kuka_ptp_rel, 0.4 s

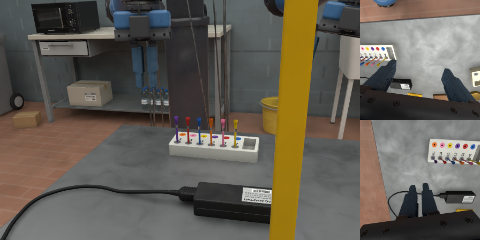R joints -13 19 97 -2 -111 18, 542 -121 166, 8 -2 -100, 11 99 -1, 13. L joints 7 21 90 15 -108 -36, 569 223 160, 8 -23 -97, 56 82 -15, 94. Torso joints 804. Camera 1131 -83 312, -93 3 -36, 5 100 -5

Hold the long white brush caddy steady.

R: PTP_REL {A1 -7.83, A2 -1.18, A3 -1.14, A4 -3.17, A5 5.28, A6 12.50}
L: PTP_REL {A1 -0.92, A2 0.62, A3 -9.18, A4 12.15, A5 4.76, A6 -28.09}
